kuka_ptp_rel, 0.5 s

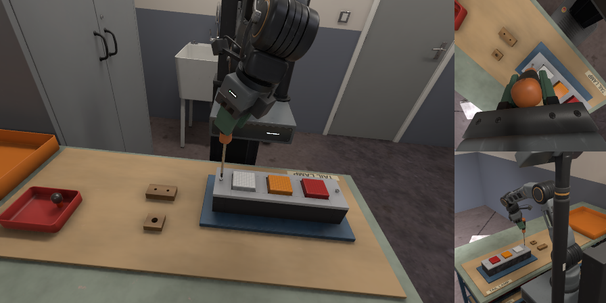R joints -4 21 96 -18 78 135, 478 -29 247, -22 -31 -92, -81 58 0, 33. Torso joints 559. Base. Camera 880 -28 461, -81 0 -58, -7 99 8

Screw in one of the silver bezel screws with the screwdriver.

PTP_REL {A1 -1.85, A2 -13.44, A3 18.20, A4 -8.78, A5 -24.56, A6 -49.39}
GRIP(0.0)
